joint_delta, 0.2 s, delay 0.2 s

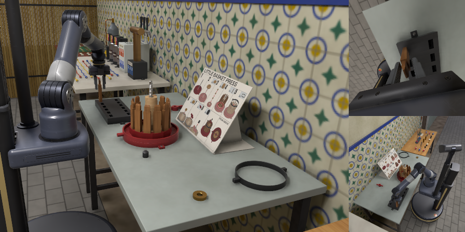R joints -61 47 65 0 69 151, 327 479 120, 0 0 -100, 100 0 0, 32. Torso joints 429. Base. Camera -16 -1335 587, 38 86 -33, 92 -40 3

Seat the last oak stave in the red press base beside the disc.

R498509482501506503500 B500500500
